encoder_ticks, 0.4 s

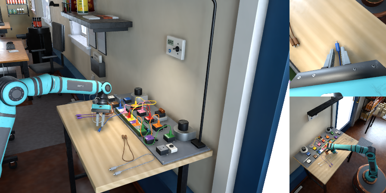R joints 1 20 89 -17 95 -34, 753 -76 37, -40 -28 -87, -57 82 0, 21. Camera -128 -1201 802, 70 61 -38, 66 -75 2
2060,2270,3057,1858,3133,1663,21

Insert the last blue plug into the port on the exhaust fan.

2065,2265,3087,1856,3107,1668,21
